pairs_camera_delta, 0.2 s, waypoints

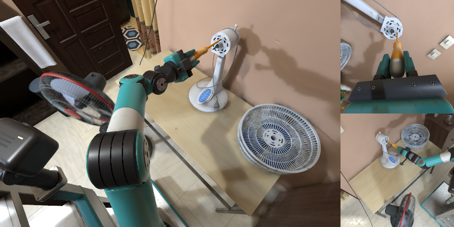R 80 -205 601, 69 -56 45, -44 -83 -35, 31. Camera 1589, -6 -51 -86

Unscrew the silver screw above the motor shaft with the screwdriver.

position x=+1 y=-1 z=+0 rotation rx=-34.8 ry=+28.0 rz=-22.2 grip=-10
